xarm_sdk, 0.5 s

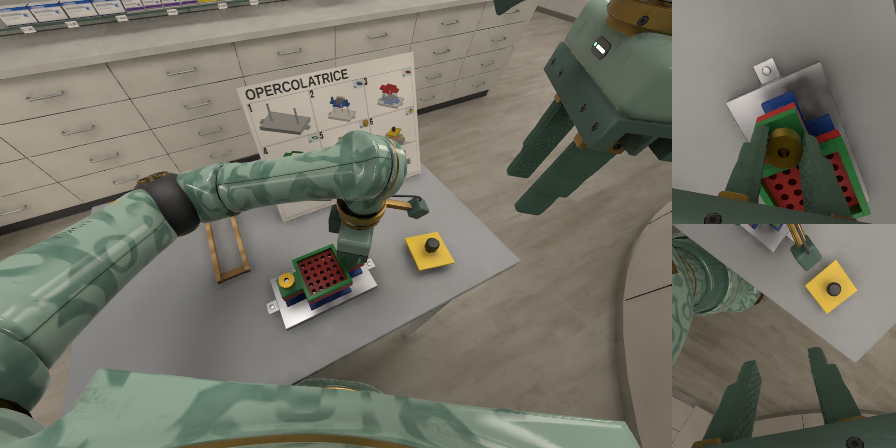R 322 -163 333, 0 1 -100, 99 -16 0, 39. L 368 -9 91, 0 2 -100, -99 12 0, 26. Base. Camera 141 5 498, 58 5 -81, 8 -100 0
right.set_servo_cartesian([322.0, -162.5, 333.3, -179.9, -0.3, 80.6])
right.set_gripper_position(303)
left.set_servo_cartesian([367.9, -8.7, 91.3, 179.9, 1.0, -96.8])
left.set_gripper_position(198)
base.move(0.0, 0.0, 0.0)

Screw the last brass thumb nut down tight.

right.set_servo_cartesian([321.9, -162.0, 333.3, -179.9, -0.3, 80.6])
left.set_servo_cartesian([367.8, -7.8, 89.5, 179.5, 0.9, -103.5])
left.set_gripper_position(283)
base.move(0.0, -0.1, 0.0)
